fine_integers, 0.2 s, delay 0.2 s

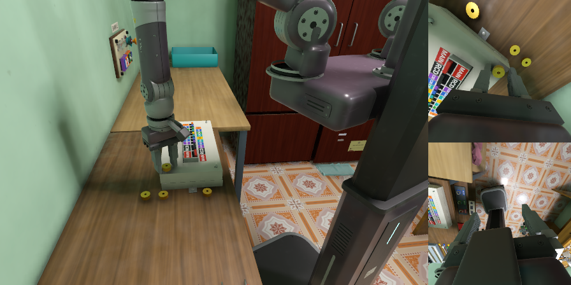R 388 -144 370, 0 0 -100, 0 -100 0, 94. L 195 480 81, 0 -1 -100, -15 99 -1, 38. Base. Camera -372 630 502, 75 -40 -52, -46 -89 2
38766,-14352,37042,31404,3,-24,9400,19511,47990,8125,2388,-31277,139,3773,0,0,0

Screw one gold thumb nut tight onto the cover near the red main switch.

38750,-14369,37049,31415,3,-9,9400,19484,48044,8123,15062,-27442,66,3773,3,5,1
